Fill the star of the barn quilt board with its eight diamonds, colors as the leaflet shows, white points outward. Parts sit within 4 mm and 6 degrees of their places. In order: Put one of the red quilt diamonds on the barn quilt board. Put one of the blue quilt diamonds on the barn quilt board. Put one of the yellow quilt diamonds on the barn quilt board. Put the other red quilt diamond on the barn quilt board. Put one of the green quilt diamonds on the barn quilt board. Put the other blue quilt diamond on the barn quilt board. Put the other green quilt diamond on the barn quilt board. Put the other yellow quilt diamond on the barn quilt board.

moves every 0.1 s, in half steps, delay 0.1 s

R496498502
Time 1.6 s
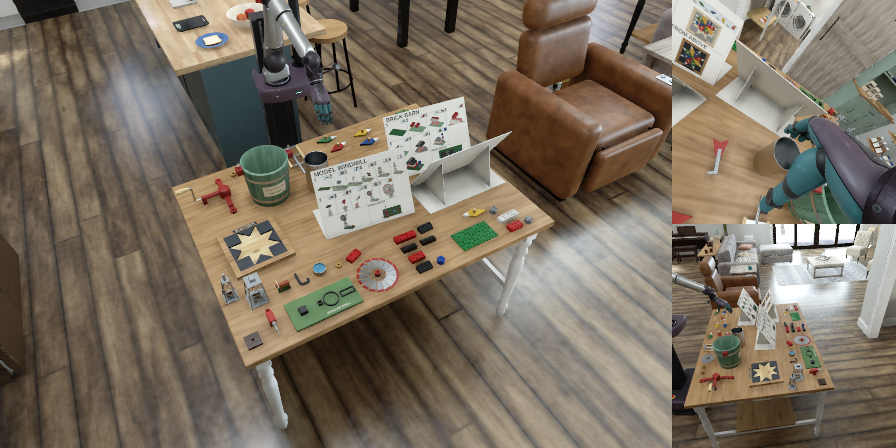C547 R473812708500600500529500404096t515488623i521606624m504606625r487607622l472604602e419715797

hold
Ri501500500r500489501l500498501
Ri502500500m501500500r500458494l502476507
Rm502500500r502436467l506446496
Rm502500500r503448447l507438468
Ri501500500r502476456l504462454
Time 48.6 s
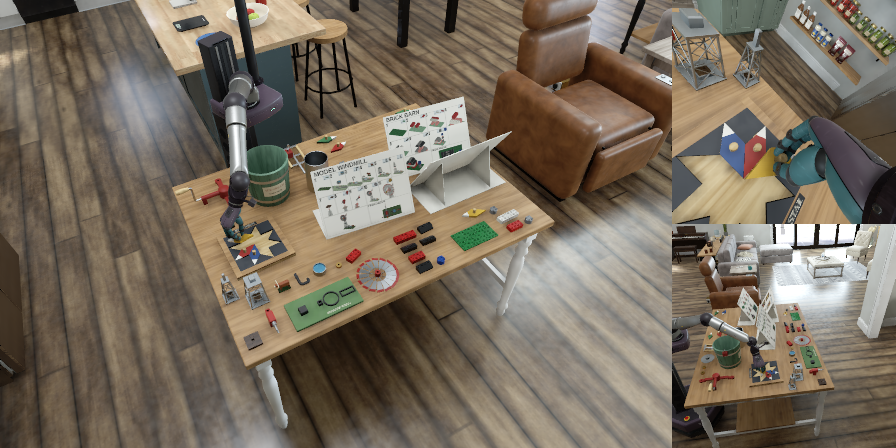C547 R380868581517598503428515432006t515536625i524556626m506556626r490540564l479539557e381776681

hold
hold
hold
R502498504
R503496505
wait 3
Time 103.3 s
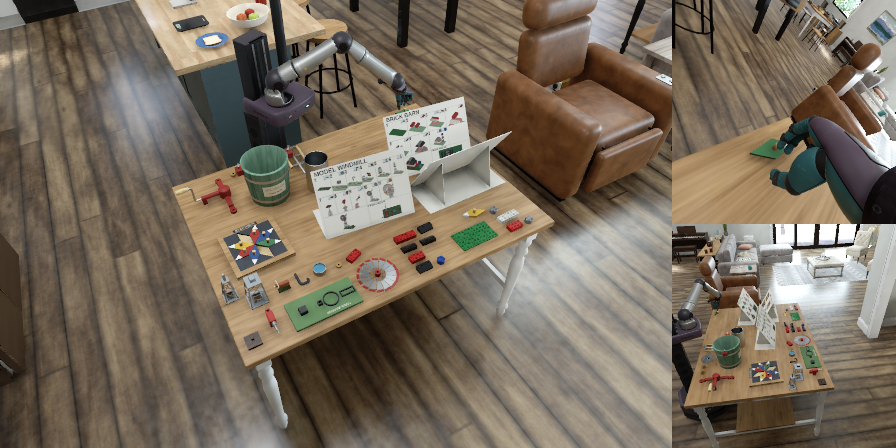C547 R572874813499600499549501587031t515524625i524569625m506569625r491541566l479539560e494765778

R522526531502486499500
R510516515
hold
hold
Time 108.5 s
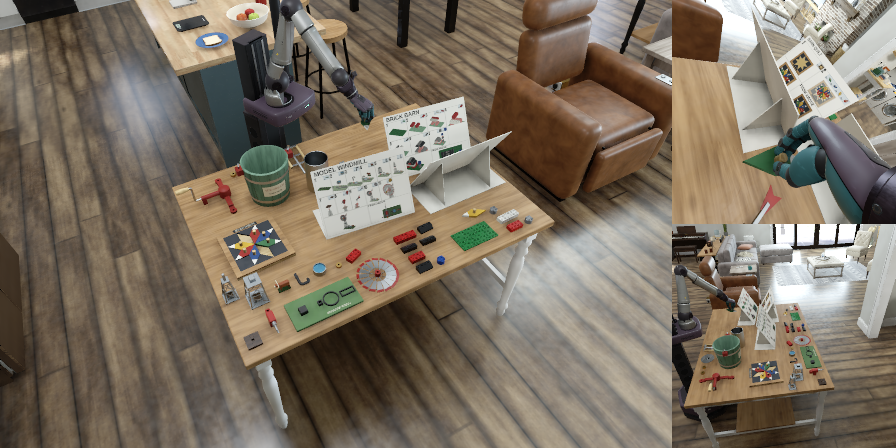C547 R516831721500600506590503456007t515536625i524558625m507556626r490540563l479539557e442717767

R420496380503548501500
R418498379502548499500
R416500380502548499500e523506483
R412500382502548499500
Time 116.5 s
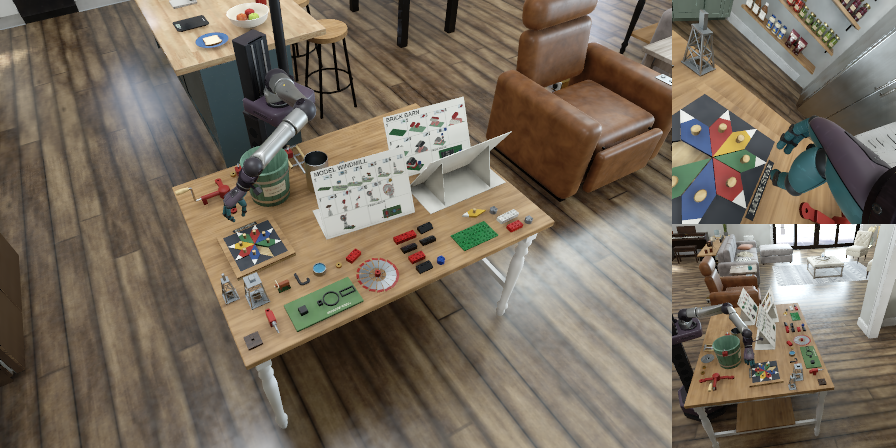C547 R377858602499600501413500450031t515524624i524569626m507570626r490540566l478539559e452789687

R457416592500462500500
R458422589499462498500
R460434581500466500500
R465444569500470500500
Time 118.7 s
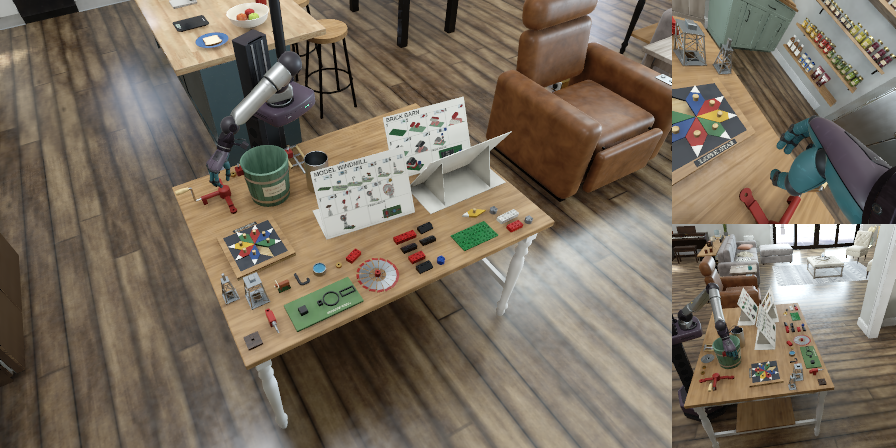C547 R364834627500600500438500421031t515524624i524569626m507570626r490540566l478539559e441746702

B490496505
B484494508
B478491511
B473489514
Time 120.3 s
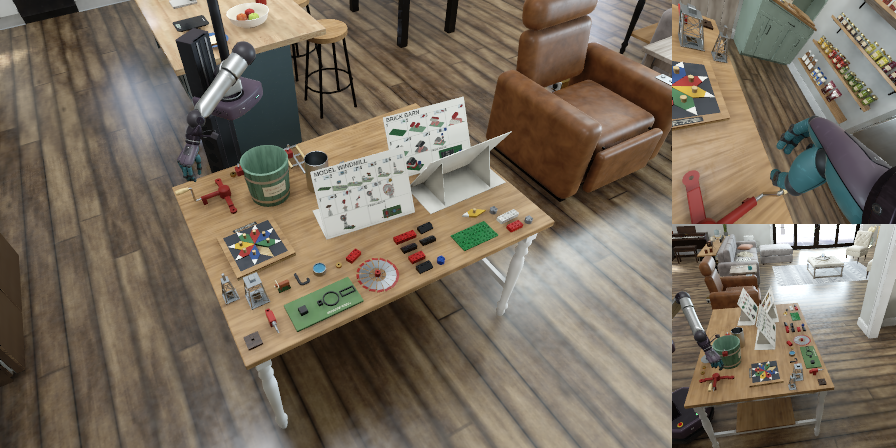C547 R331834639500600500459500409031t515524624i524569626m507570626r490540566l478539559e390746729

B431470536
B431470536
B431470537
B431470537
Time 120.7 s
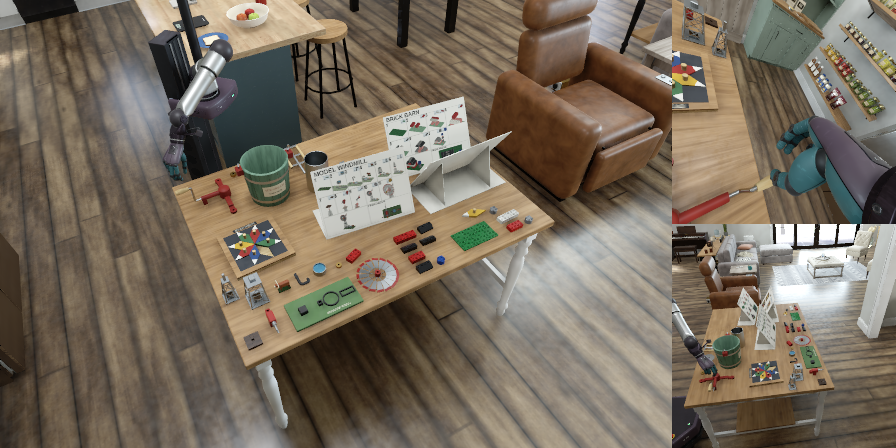C547 R315834642500600500470500405031t515524624i524569626m507570626r490540566l478539559e365746737

B431470536
B432471536
B434471535
B436472534
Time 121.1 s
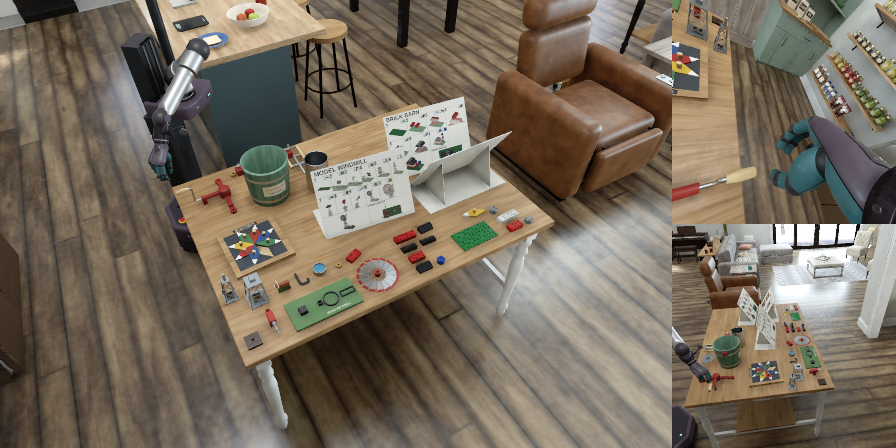C547 R300834643500600500480500402031t515524624i524569626m507570626r490540566l478539559e339746743

B438473532
B440475531
B443476530
B447478528
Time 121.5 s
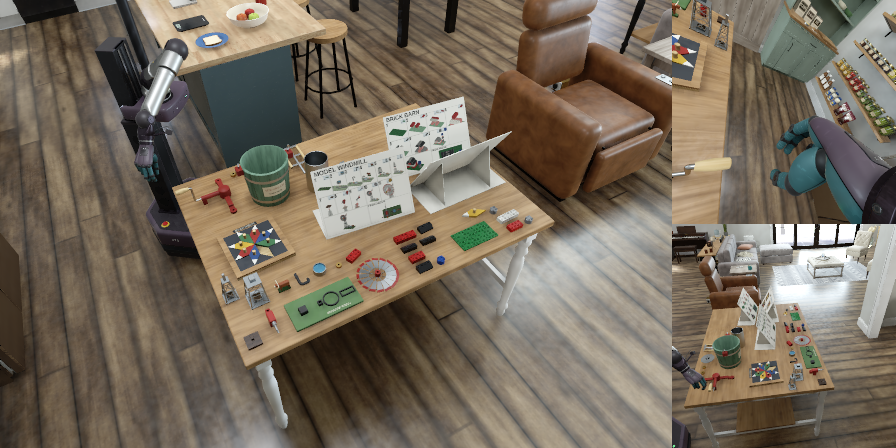C547 R286834642500600500489500401031t515524624i524569626m507570626r490540566l478539559e314746746

B451479526
B455481524
B459483522
B464485519
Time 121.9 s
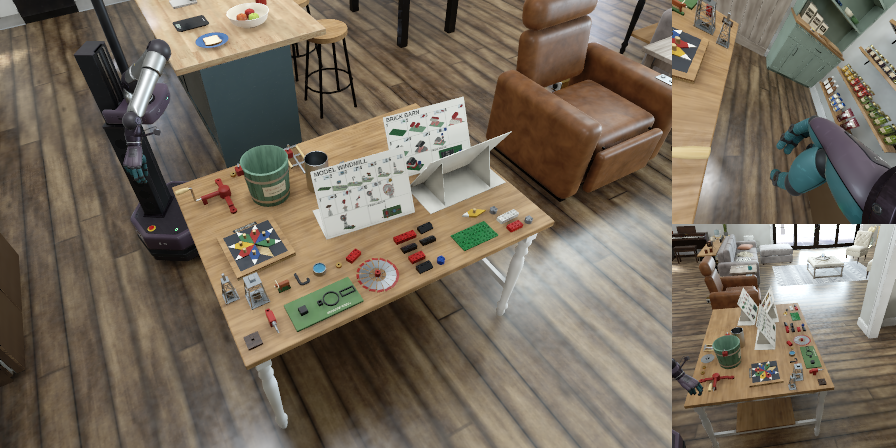C547 R275834640500600500497500400031t515524624i524569626m507570626r490540566l478539559e295746746

B469487516
B474489514
B478491512
B483493509
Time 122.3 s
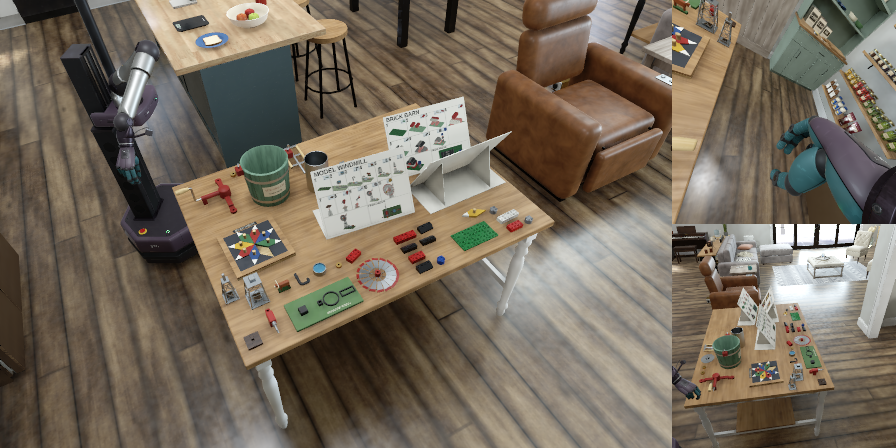C547 R269834639500600500502500400031t515524624i524569626m507570626r490540566l478539559e283746745

B489496505
B495498502
B499498501
B499495502
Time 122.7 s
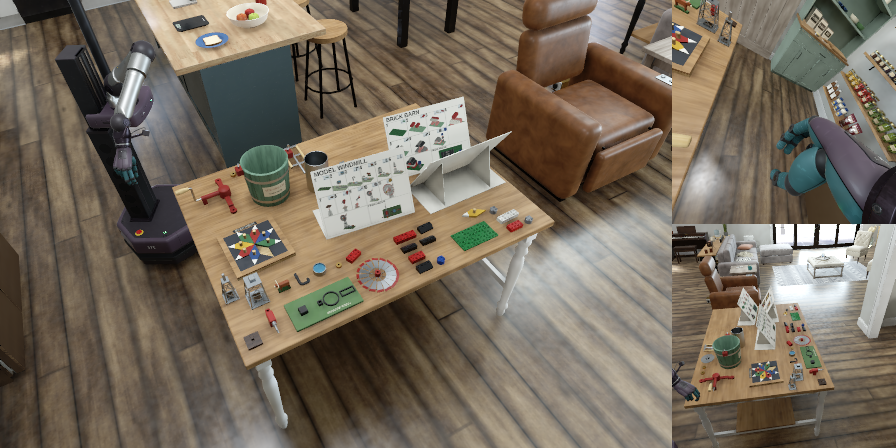C547 R267834639500600500503500400031t515524624i524569626m507570626r490540566l478539559e278746745

B498491503
B497485505
B496480506
R499500498 B495476508
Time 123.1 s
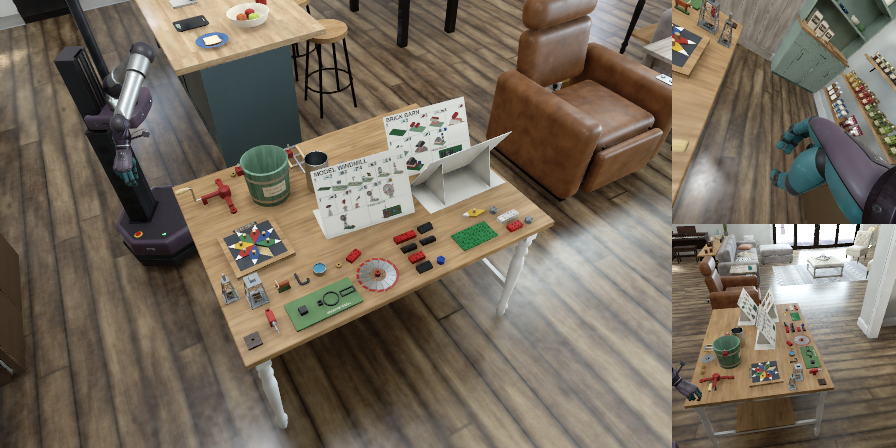C547 R267834635500600500504500400031t515524624i524569626m507570626r490540566l478539559e277746742

B493472510
B492468511
B492463512
B492459514
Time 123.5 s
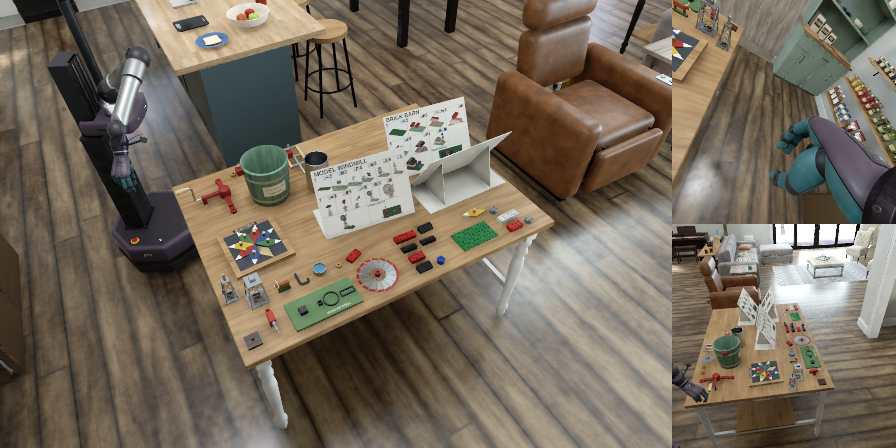C547 R268834624500600500507500400031t515524624i524569626m507570626r490540566l478539559e275746733

B491455516
B489451516
B488448517
B488445519
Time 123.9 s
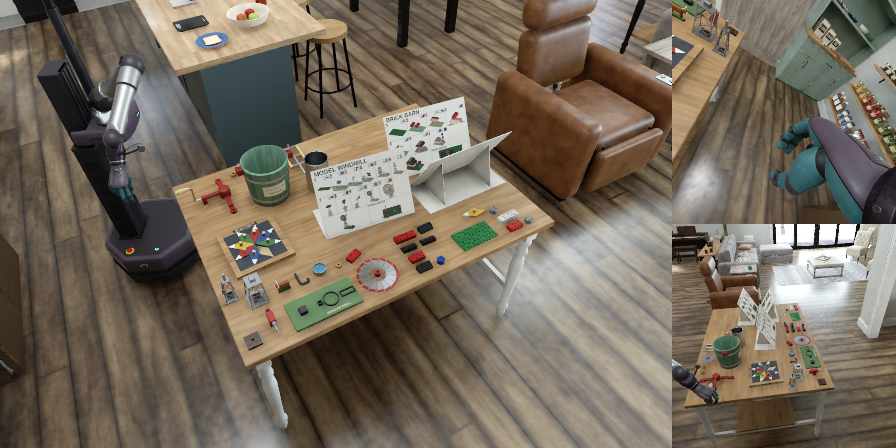C547 R271834608500600500512500401031t515524624i524569626m507570626r490540566l478539559e273746717

B488442520
B488438521
B487435522
B486433522
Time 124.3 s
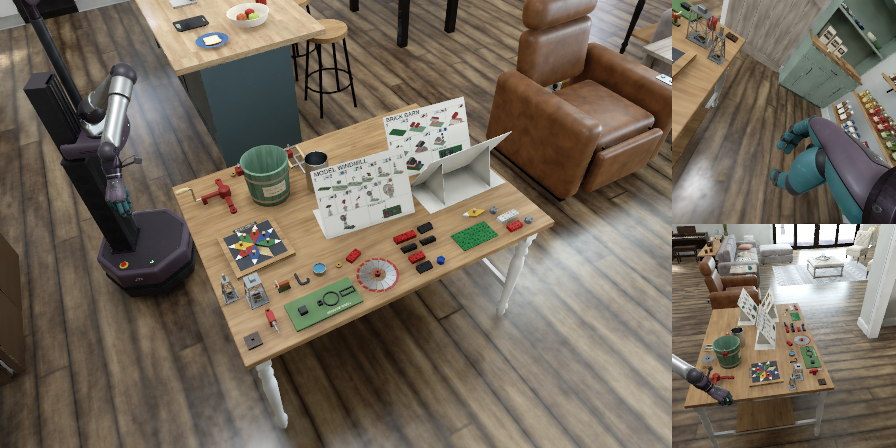C547 R275834587500600500518500402031t515524624i524569626m507570626r490540566l478539559e270746697

B485432523
B485430524
B485428524
B485426524
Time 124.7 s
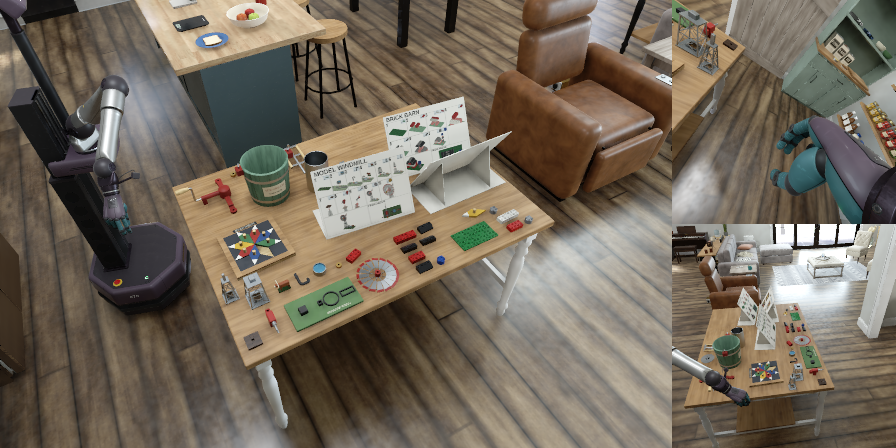C547 R281834564500600500524500403031t515524624i524569626m507570626r490540566l478539559e269746673

B485426525
B485425526
B485425526
B485424525
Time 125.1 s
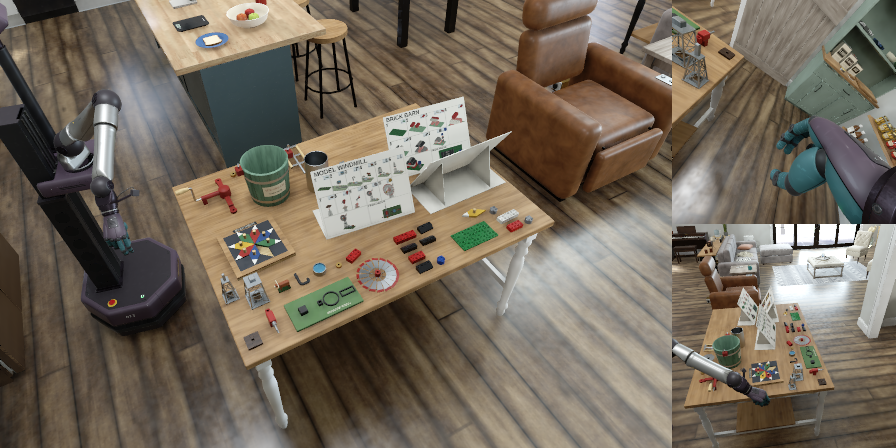C547 R289834538500600500532500405031t515524624i524569626m507570626r490540566l478539559e269746647

B484425525
B484425525
B485426525
B485427525
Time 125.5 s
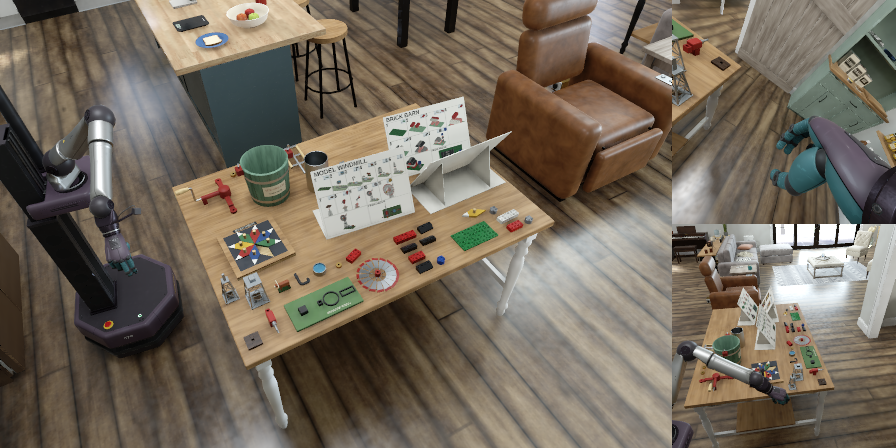C547 R299834513500600500539500408031t515524624i524569626m507570626r490540566l478539559e271746620

B485429524
B486430523
B486432523
B487435522
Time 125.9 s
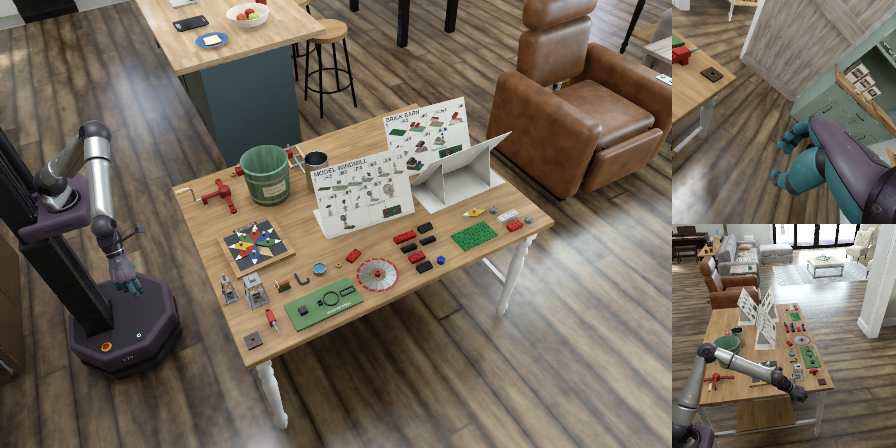C547 R311834491500600500545500411031t515524624i524569626m507570626r490540566l478539559e275746595

B487437521
B487440520
B488443520
B489446518
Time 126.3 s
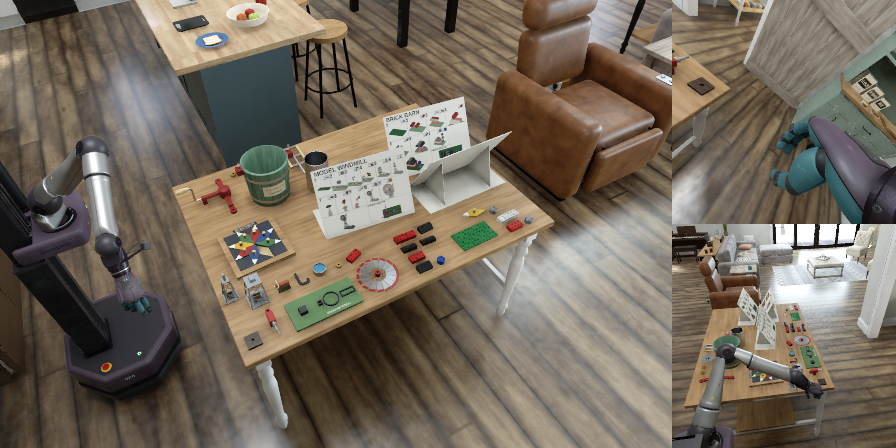C547 R322835472500600500551500414031t515524624i524569626m507570626r490540566l478539559e280746573

B489449517
B490453516
B491457515
B491461513
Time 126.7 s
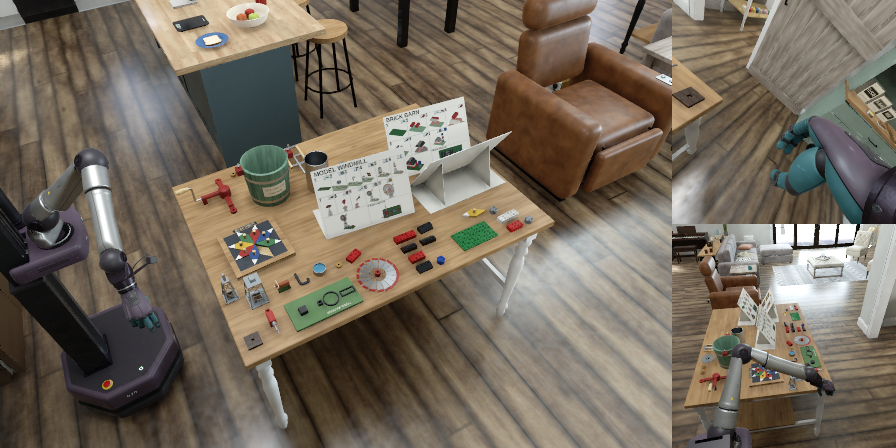C547 R332834457500600500555500416031t515524624i524569626m507570626r490540566l478539559e285746556

B492465512
B493470510
B495474509
B495478507
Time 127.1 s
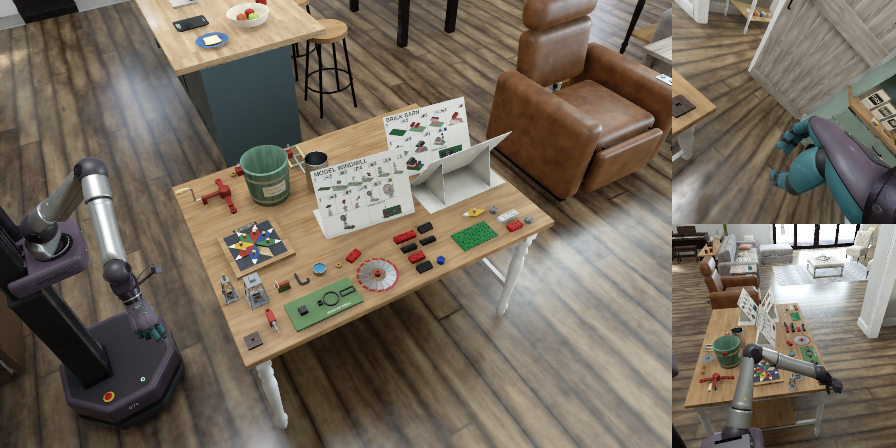C547 R339834448500600500558500418031t515524624i524569626m507570626r490540566l478539559e289746544

B496483506
B497488504
B499492503
hold
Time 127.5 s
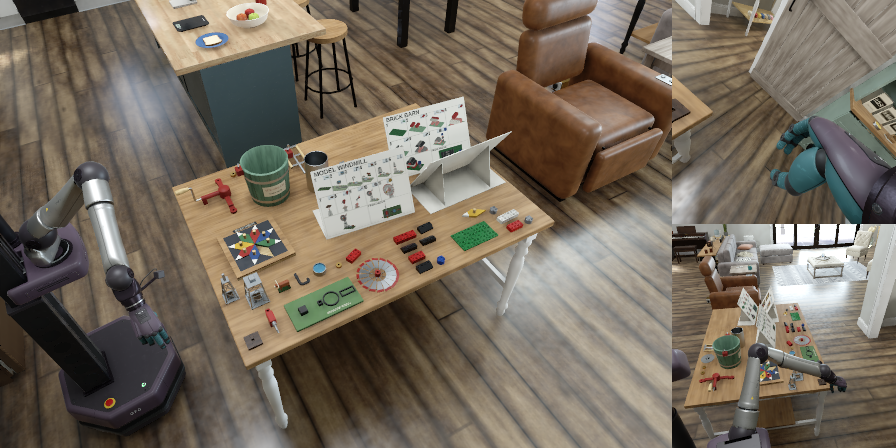C547 R343834443500600500559500419031t515524624i524569626m507570626r490540566l478539559e292746538

B500498501
B499495502
B499490503
B500486504
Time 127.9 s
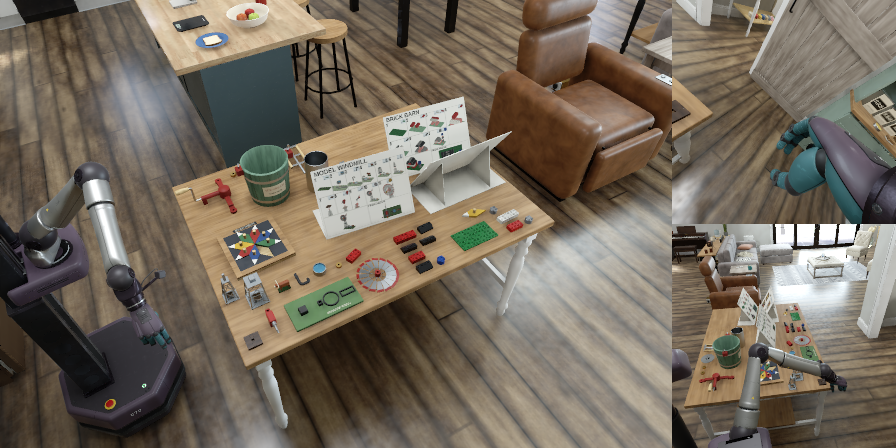C547 R344834443500600500559500420031t515524624i524569626m507570626r490540566l478539559e292746537

B500482506
B500478508
B500475509
B500471510
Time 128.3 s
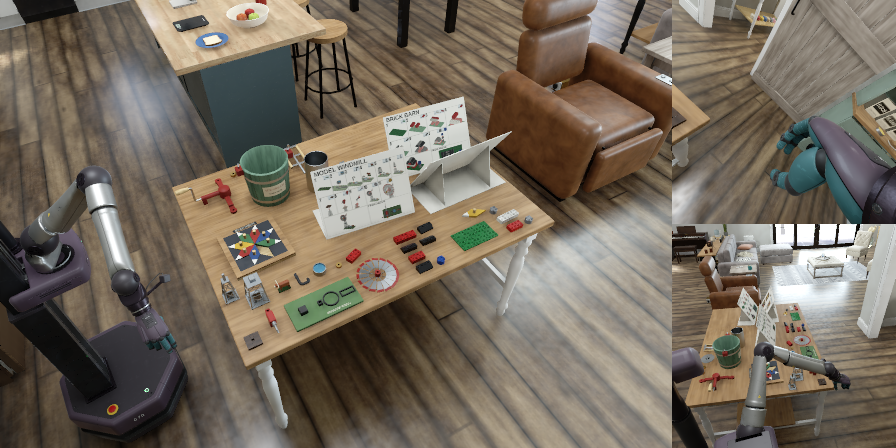C547 R350834438500600500561500421031t515524624i524569626m507570626r490540566l478539559e296746532

B500467511
B500463513
B500460514
B500457515
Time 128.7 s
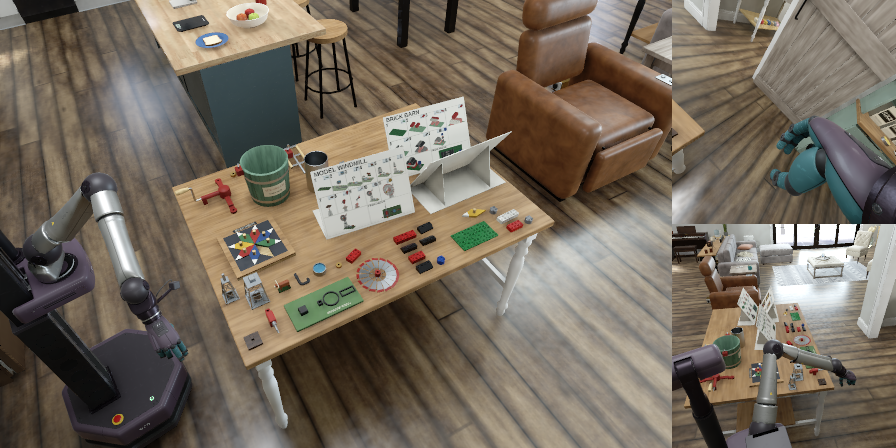C547 R360834431500600500564500423031t515524624i524569626m507570626r490540566l478539559e303746523

B500454516
B500450518
B501447519
B501444519
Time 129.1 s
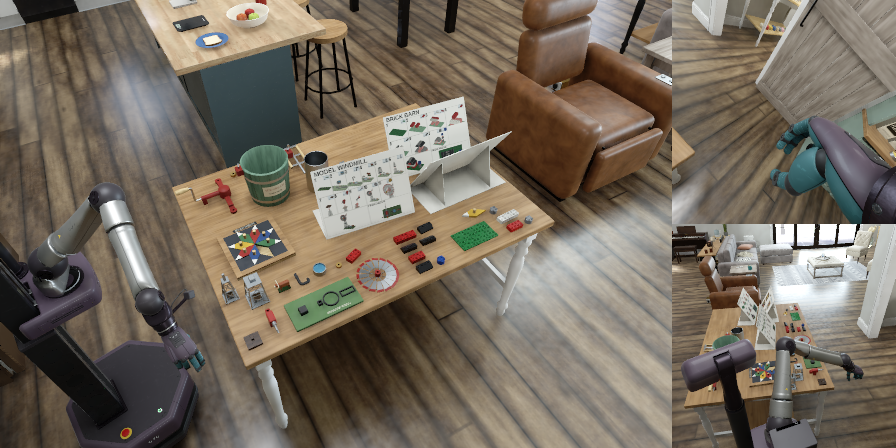C547 R375834421500600500567500426031t515524624i524569626m507570626r490540566l478539559e313746511

B500441520
B500439521
B501437522
B501434523
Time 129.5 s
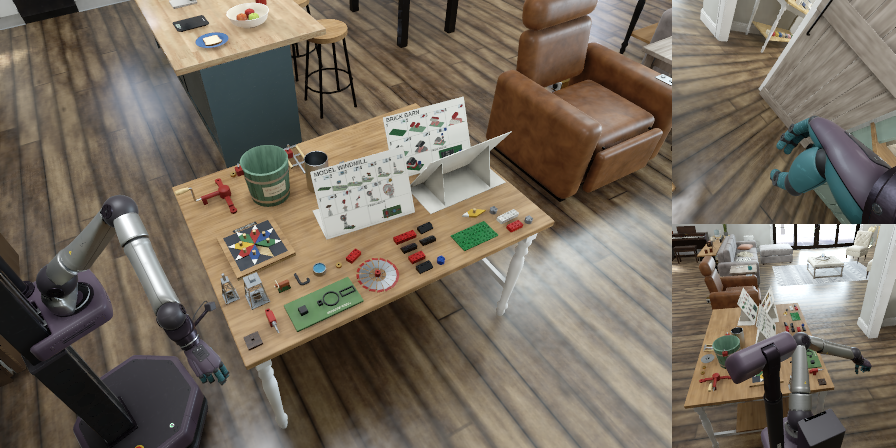C547 R395834410500600500572500430031t515524624i524569626m507570626r490540566l478539559e327746496

B501432524
B501430525
B501429525
B501427525
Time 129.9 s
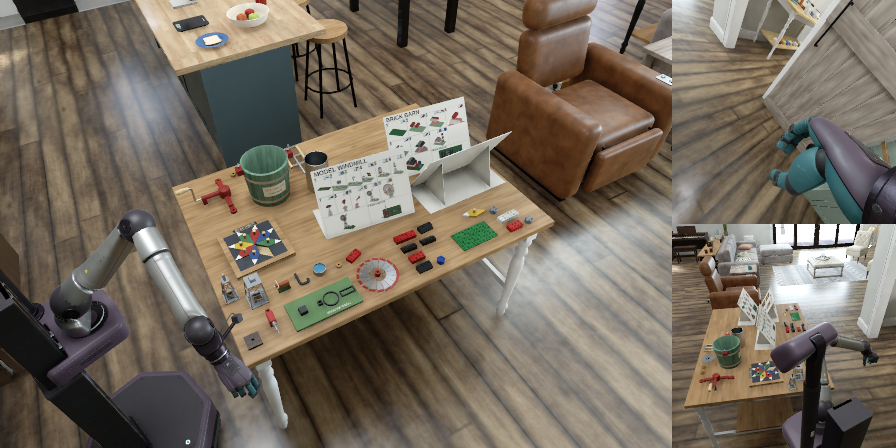C547 R419834400500600500577500436031t515524624i524569626m507570626r490540566l478539559e345746481

B501426526
B501424526
B500423527
B501423527
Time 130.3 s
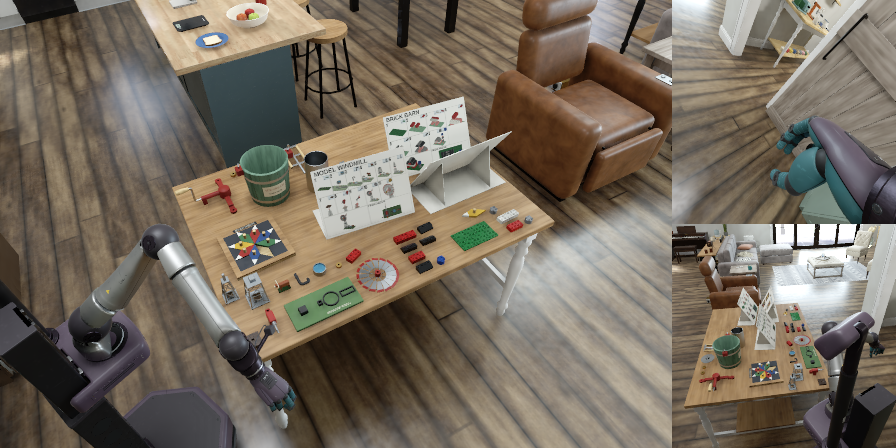C547 R445834389500600500581500442031t515524624i524569626m507570626r490540566l478539559e365746465

B501423527
B501422527
B501422527
B501422527
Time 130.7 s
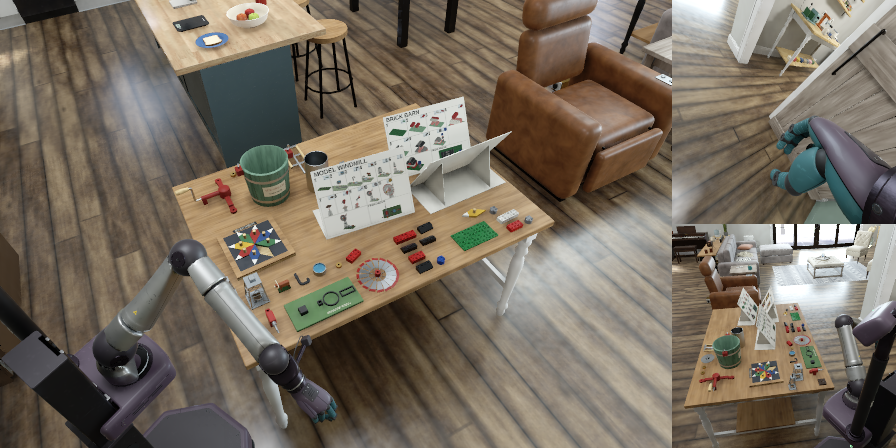C547 R473834381500600500586500448031t515524624i524569626m507570626r490540566l478539559e387746450

B501423527
B501423527
B501424527
B501425526
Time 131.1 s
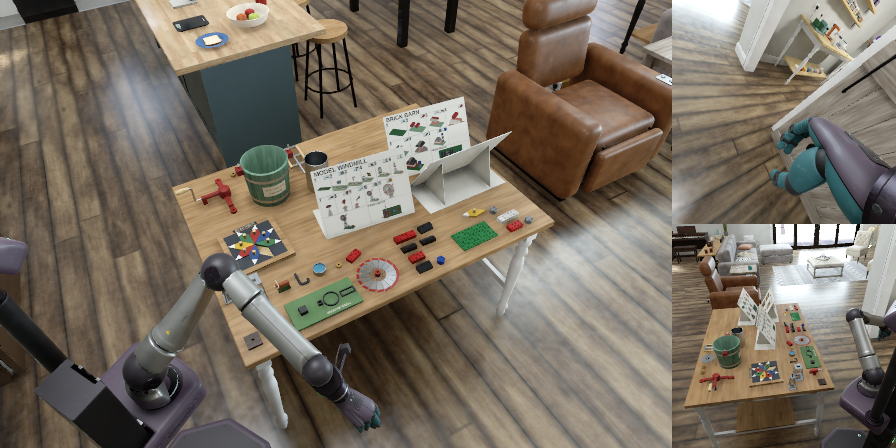C547 R502834375500600500590500455031t515524624i524569626m507570626r490540566l478539559e411746436

B501426526
B501427525
B501429525
B501431524
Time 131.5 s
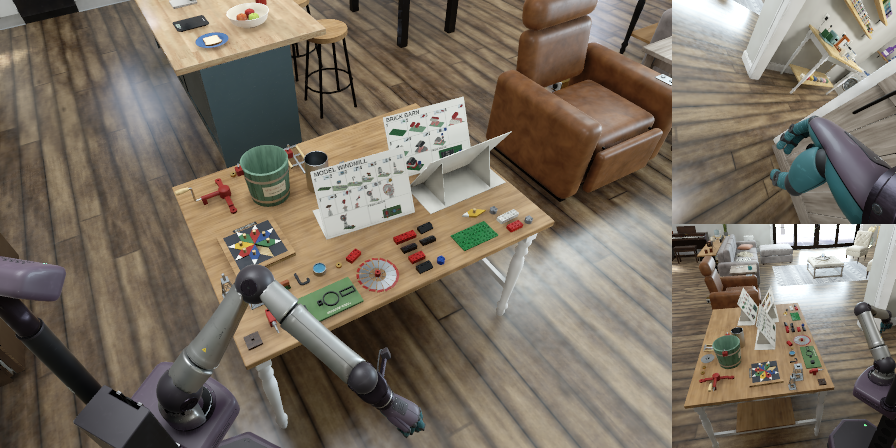C547 R530834371500600500593500462031t515524624i524569626m507570626r490540566l478539559e434746426

B501433524
B500435523
B500437522
B500439521
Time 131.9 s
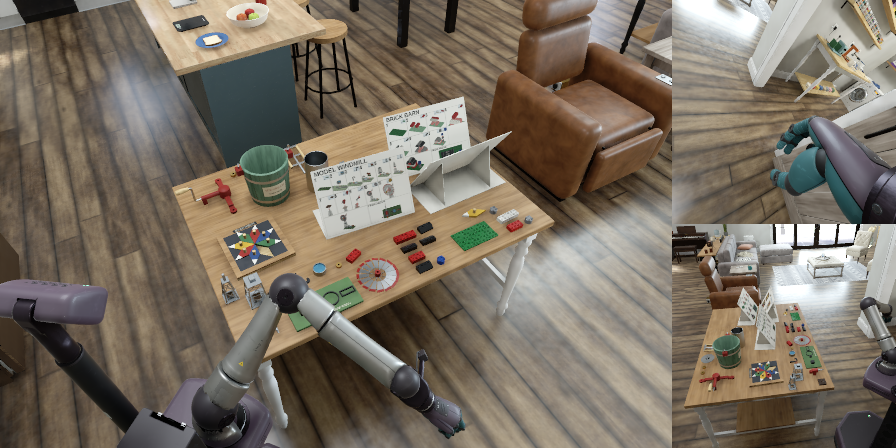C547 R555834370500600500595500469031t515524624i524569626m507570626r490540566l478539559e456746418

B501442520
B501445519
B500448518
B500451517
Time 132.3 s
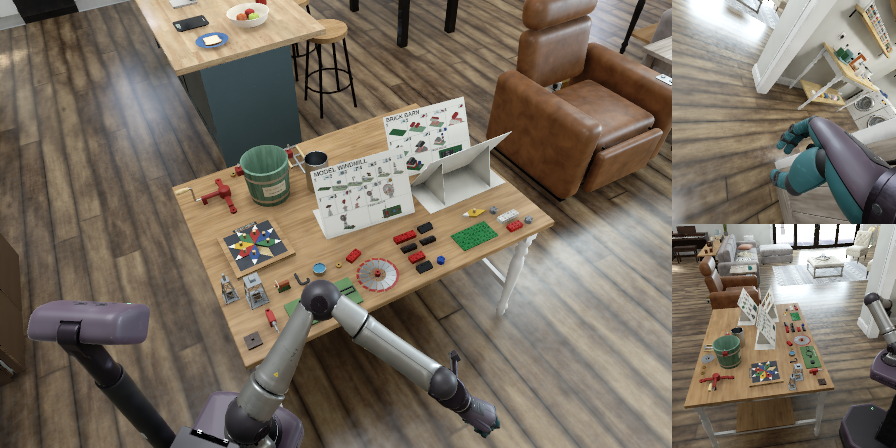C547 R577834371500600500597500475031t515524624i524569626m507570626r490540566l478539559e476746412

B500454516
B500457515
B500461514
B500464512
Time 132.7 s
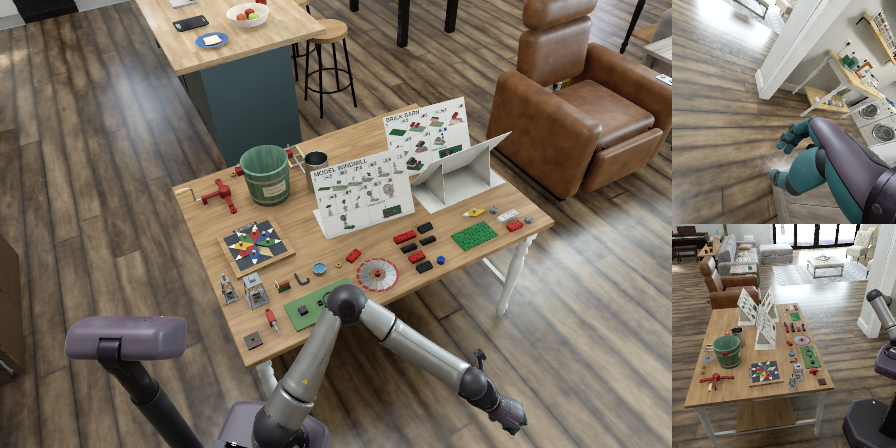C547 R592834371500600500598500479031t515524624i524569626m507570626r490540566l478539559e491746408

B500468511
B500472510
B500476509
B500479507
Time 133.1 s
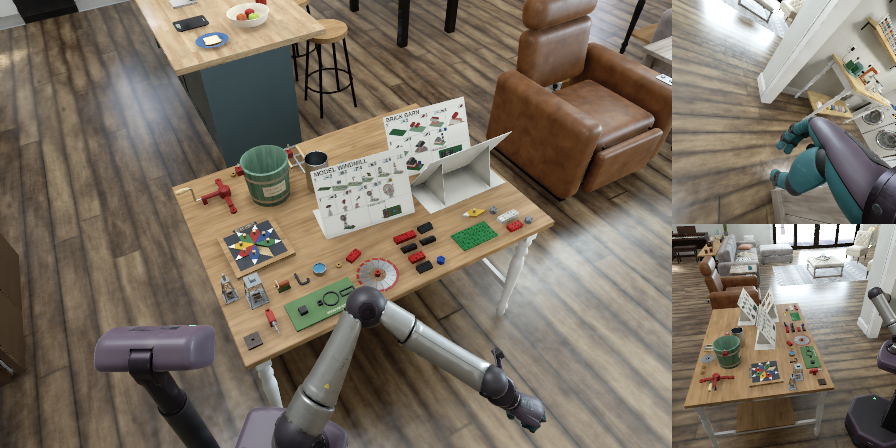C547 R606834373500600500598500482031t515524624i524569626m507570626r490540566l478539559e502746406

B500483506
B500488504
B500492503
B500496502
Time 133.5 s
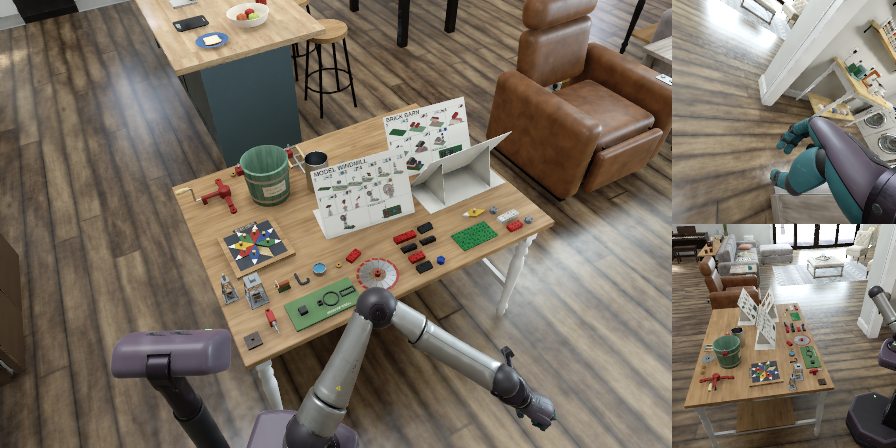C547 R611834373500600500599500484031t515524624i524569626m507570626r490540566l478539559e508746405

B501497502
B504496504
B508492508
B514488513
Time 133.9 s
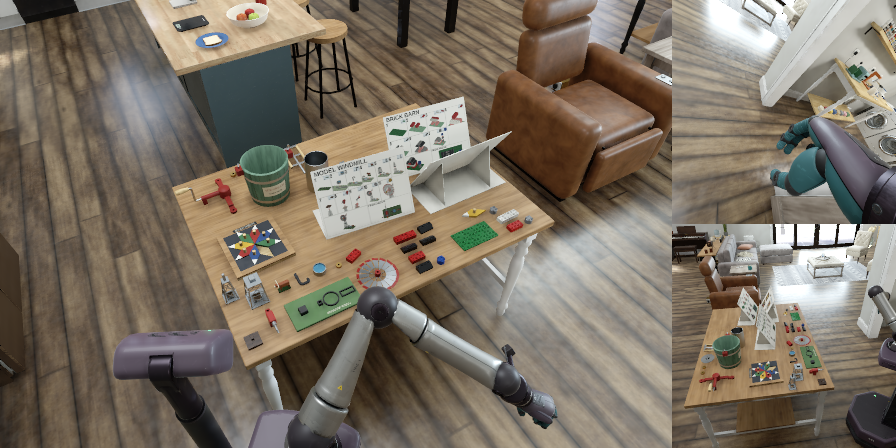C547 R613834375500600500599500485031t515524624i524569626m507570626r490540566l478539559e510746405

B519483517
B523479522
B527475526
B532472530
